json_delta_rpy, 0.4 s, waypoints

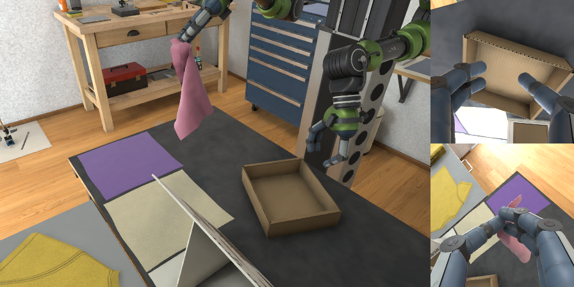R 463 -113 375, 72 -13 -69, -41 -88 -26, 0, tips 0 -5 143, 12 4 145, -12 7 146. L 259 244 137, 11 -20 -97, 15 97 -18, 40, tips 0 29 146, 12 -28 147, -12 -28 147. Base. Camera 826 645 617, -43 -70 -58, -86 51 1

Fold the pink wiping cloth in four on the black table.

{"right": {"position": {"x": -0.4, "y": -0.1, "z": -0.7}, "rotation": {"roll": -0.1, "pitch": 0.1, "yaw": 0.0}, "thumb": {"thumb_x": 0.0, "thumb_y": 4.0, "thumb_z": -1.8}, "index": {"index_x": 0.0, "index_y": -1.8, "index_z": -0.8}, "middle": {"middle_x": 0.0, "middle_y": -5.1, "middle_z": -2.2}}, "left": {"position": {"x": 24.1, "y": -37.7, "z": 10.0}, "rotation": {"roll": -1.2, "pitch": -7.8, "yaw": -6.7}, "grip": 0.38, "thumb": {"thumb_x": 0.0, "thumb_y": 4.1, "thumb_z": 0.0}, "index": {"index_x": 0.0, "index_y": -4.0, "index_z": 0.0}, "middle": {"middle_x": 0.0, "middle_y": -4.0, "middle_z": 0.0}}, "base": {"forward": -0.2, "left": 0.2, "turn_left": 0.0}}
